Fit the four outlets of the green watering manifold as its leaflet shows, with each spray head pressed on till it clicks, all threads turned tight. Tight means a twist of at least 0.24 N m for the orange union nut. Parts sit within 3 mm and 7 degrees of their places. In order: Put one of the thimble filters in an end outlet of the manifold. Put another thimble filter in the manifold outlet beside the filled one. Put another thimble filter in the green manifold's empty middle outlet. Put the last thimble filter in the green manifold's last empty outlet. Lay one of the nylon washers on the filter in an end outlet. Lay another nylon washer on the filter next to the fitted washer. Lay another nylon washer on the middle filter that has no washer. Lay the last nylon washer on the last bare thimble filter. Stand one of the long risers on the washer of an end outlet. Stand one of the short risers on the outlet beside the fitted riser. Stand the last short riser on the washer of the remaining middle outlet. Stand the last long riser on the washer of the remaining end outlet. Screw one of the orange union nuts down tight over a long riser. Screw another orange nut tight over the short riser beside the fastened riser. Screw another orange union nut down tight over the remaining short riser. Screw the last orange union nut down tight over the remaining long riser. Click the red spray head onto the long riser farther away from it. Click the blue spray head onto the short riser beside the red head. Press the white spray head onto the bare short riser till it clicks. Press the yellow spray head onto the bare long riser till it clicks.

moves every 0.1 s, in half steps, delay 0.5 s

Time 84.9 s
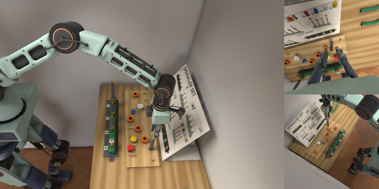C546 R527689375499600500508500400031e448588395

R500514500
R500506500
R500504500
hold
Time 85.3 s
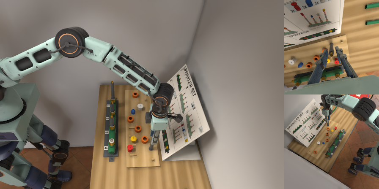C546 R528698375499600500508500400031e450592396

R500500500500502500468
R500500500
hold
hold
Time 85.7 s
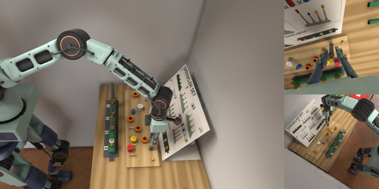C546 R527701375499600500508500400031e451594396

hold
hold
hold
hold
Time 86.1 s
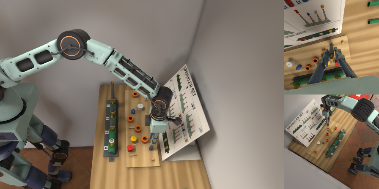C546 R527701375499600500507500400018e451594396

R500480500
R497458499
R480446500
R459444500
R432446499
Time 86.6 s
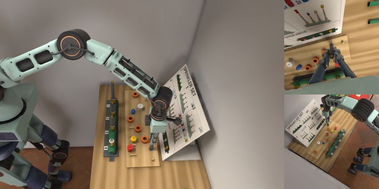C546 R527701375499600500507500400016e451594396

R408450498
R398456496
R394460498e423426509
R393468498e423436507
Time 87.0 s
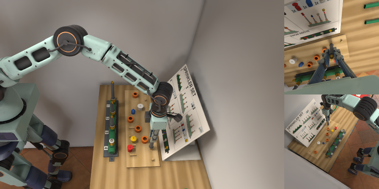C546 R526694375500600500507500400016e449589397

R394474498
R407484497
R423492498
R454504498
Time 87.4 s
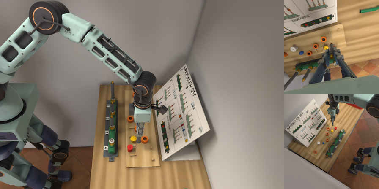C546 R508683374501600500507500400016e434571398

R482512499
R497512499
R500508500
R500502500
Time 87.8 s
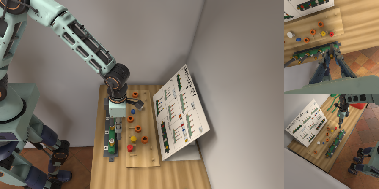C546 R486678374501600500507500400016e417558398

hold
hold
R500510500
R500520500
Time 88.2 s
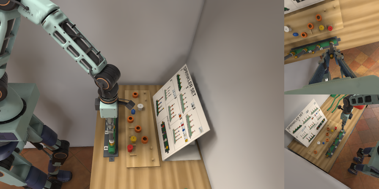C546 R479679374499600500507500400016e414556397

R500522500
R501518502
R500512500
R500506500
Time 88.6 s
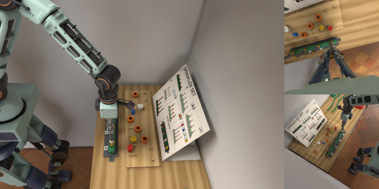C546 R479680374499600500507500400016e415557398

hold
hold
R500500500500498500514
hold
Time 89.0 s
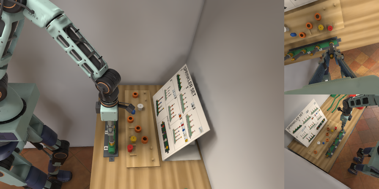C546 R479684374499600500507500400016e417558398

hold
hold
R500488500
R500466500
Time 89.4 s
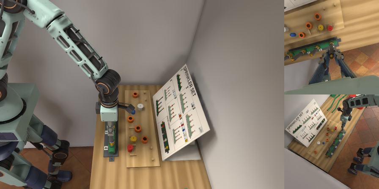C546 R479685374499600500507500400016e417558398

R501442502500500500515
R501426508
R507432527
R514456553
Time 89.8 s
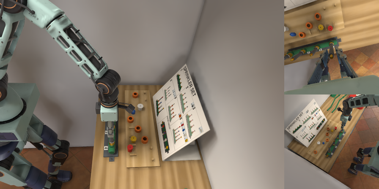C546 R479684374499600500508500400030e417558398

R523486579
R529510597
R530526600e523522549
R528534601
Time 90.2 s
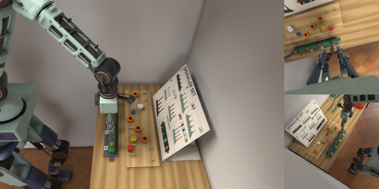C546 R480671375500600500508500400046e410554397

R528540599
R529544598
R529546597
R526548596
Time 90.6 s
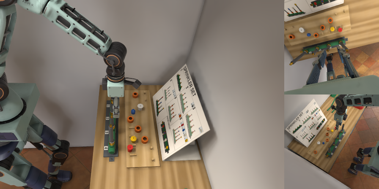C546 R485669393499600500508500400045e410555401

R525550594
R527552593
R527554593
R526556591e525560552
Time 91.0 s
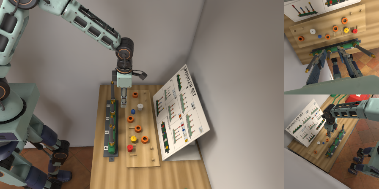C546 R492679417499600499508499400045e418564415

R526558591
R527558588
R524556581
R520552567
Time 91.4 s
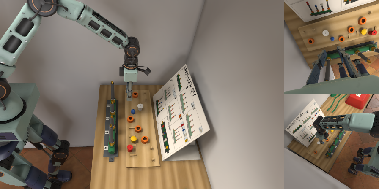C546 R497689435498600499508499400045e424572423

R515542544
R507528521
R503514507
R503508501
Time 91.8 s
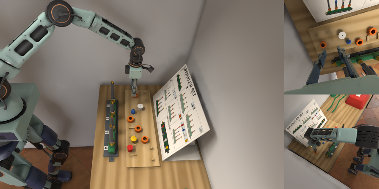C546 R503702455498600499508499400045e430587434

R502504499
hold
hold
hold
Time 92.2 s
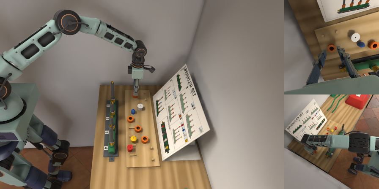C546 R506710463499600499508499400045e434597438

hold
hold
hold
R499500498
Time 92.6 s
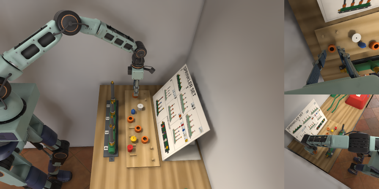C546 R506711463499600500508500400045e434598439

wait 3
R501510497
R501520497
R501528497
R500526500
R500520500
R501512502
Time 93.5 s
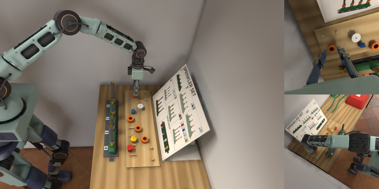C546 R506711463499600500508500400045e434598438

R500506500
R500504500
hold
hold
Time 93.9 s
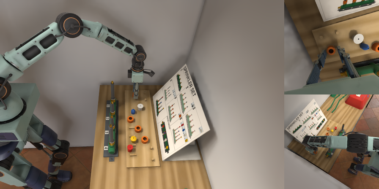C546 R506716462499600500508500400045e435600439

R500500500500502500460
R500500500500502500460
R500500500500500500460
R500500500500500500464
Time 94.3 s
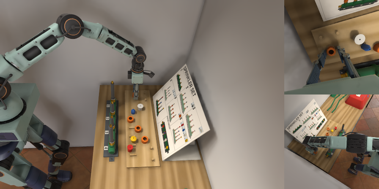C546 R506718462499600500508500400045e436602439

hold
hold
hold
hold
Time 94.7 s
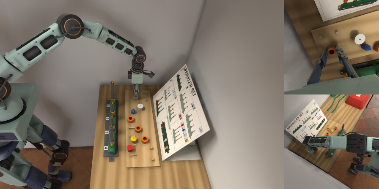C546 R506718462499600500507500400035e436602439

R500478500500498500500
R497454497500490500500
R487428490500462500500
R476416484500430500500
R470412480500410500500e472424466
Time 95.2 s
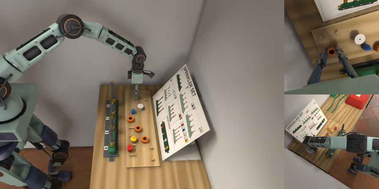C546 R506718462499600500507500400034e436602439

R466418477499402503500
R466426477499398503500
R467430475498398501500
R467434475500398500500
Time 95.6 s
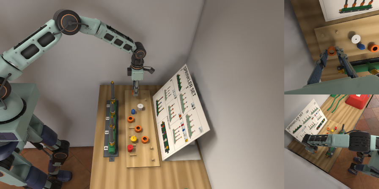C546 R505709462500600500520500402034e433595437

R466438477501398502500
R466440477499400503500
R466444477498400501500e472460460
R466446477500398500500e470464461
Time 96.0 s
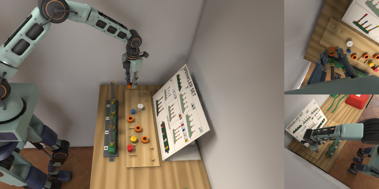C546 R498691457500600500580500440034e427578428

R466452477500398500500
R468456477498398501500
R466460477498398501500
R466470477499398503500
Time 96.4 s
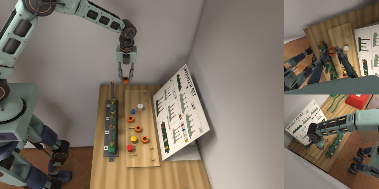C546 R490677452500600500599500512034e421566416

R469482479501402502500
R472504481501412502500
R476528484500430500500
R487550490500460500500
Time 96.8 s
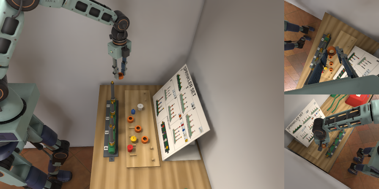C546 R483666447500600500562500578034e414559407

R497558497500484500500
R500546500
R501526502
R500510500
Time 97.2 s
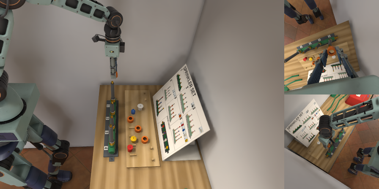C546 R475663442499600500488500599034e410554399

R500506500
hold
hold
hold
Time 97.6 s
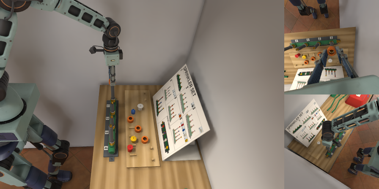C546 R474674441499600500475500597034e414556400

R497504499
R499510498
R499512498
R500512500e502502510
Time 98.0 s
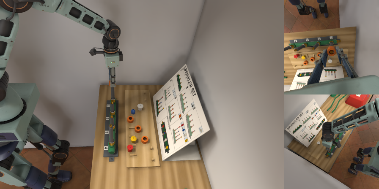C546 R474675441500600500475500597034e414557400

R500508500
hold
hold
hold
R500516500
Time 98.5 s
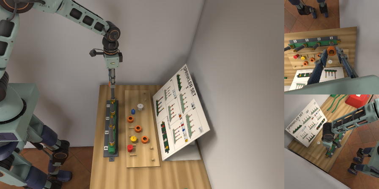C546 R474677441499600500475500597034e415557400

R500536500
R501556502
R500566500
R500570500
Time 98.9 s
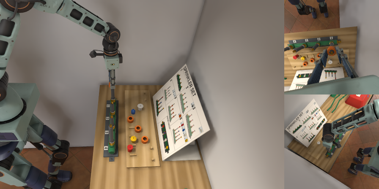C546 R474678441499600500476500597034e415557401

R500568500
R500554500
R500538500
R499526498
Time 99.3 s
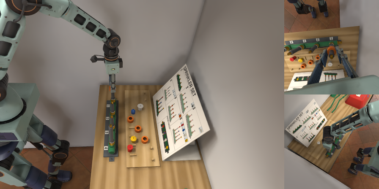C546 R474687441499600500475500597034e418560403

R499520498500508500500
R500512500500548500500
R500504500500590500500e483498531
R500504500500608500500
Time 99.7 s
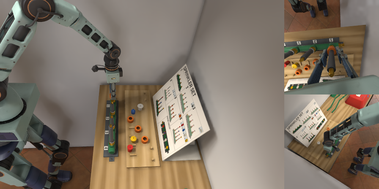C546 R474700441499600500475500597034e425565406

R499504498500612500500
R499504498500612500500
R499504498498614501500
R499504498498614501500e480504539
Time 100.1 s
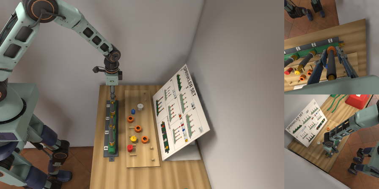C546 R474703441499600500500500600034e427567408

R499504498498614501500
R499504498498614501500
R499504498498614501500
R497504499498614501500e479512542
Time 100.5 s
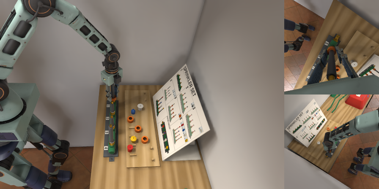C546 R474703441499600500574500567034e423567415

R497504499498614501500
R497504499499614503500
R497504497499614503500e481516541
R497504497498614501500
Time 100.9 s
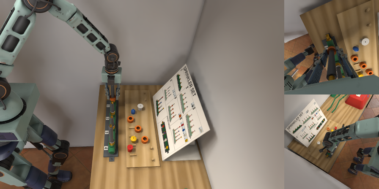C546 R474703441500600500599500489034e419568422

R497504499498612501500
R497504499501614502500
R497504499500614500500
R497504499498614501500e479526542
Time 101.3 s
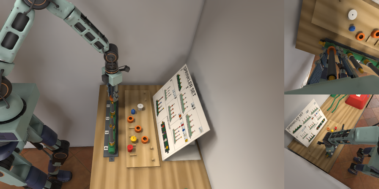C546 R475703441500600500557500418034e415570430

R497504499500614500500
R496504500500612500500
R497504499498612501500e480532539
R497504499498614501500
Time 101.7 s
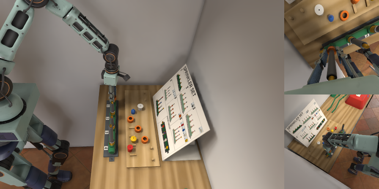C546 R475703441500600500477500403034e410573438

R497504499500614500500
R497504499500614500500e483536536
R497504499498614501500
R497504499498614501500
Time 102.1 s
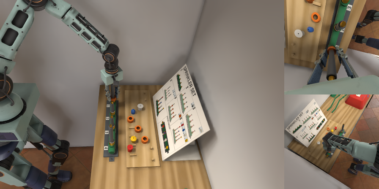C546 R475703441500600500412500453034e406578445

R497504499499606503500
R497504499499566503500e493526518
hold
R497504499500504500500
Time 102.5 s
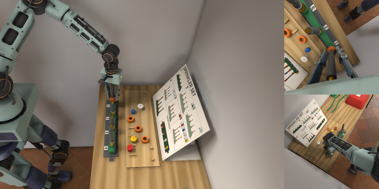C546 R475703441500600500406500535034e402584453

hold
hold
R497502499499500503511
R497502499499492503500
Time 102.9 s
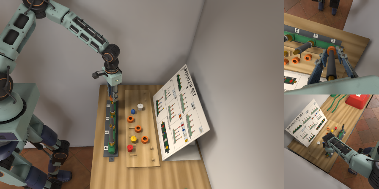C546 R475703441500600500443500582034e400590458

R497502499500454500500
R500498500502412499500
R500498500500392500500e513470475
R501500502500388500500
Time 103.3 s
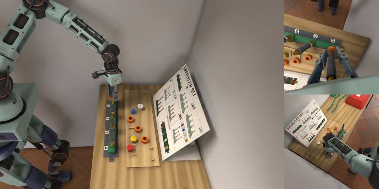C546 R475703441500600500444500583034e399591458

R501500502500388500500
R500498500501388502500e518472471
R500498500501388502500
R500500500502388499500
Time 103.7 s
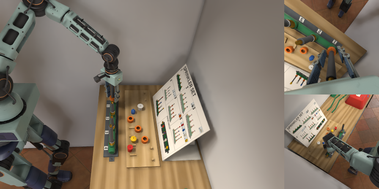C546 R474703441500600500414500550046e401587455

R500500500502388499500e516476467
R500500500500390500500
R501500502500388500500
R502498499501388502500
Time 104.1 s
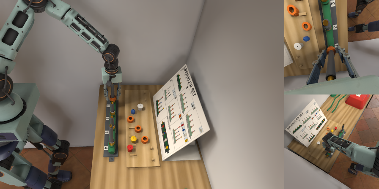C546 R474703441499600499405499468046e404581449

R499498498501390502500e519482468
R500500500500390500500
R500502500500388500500
R500500500500388500500
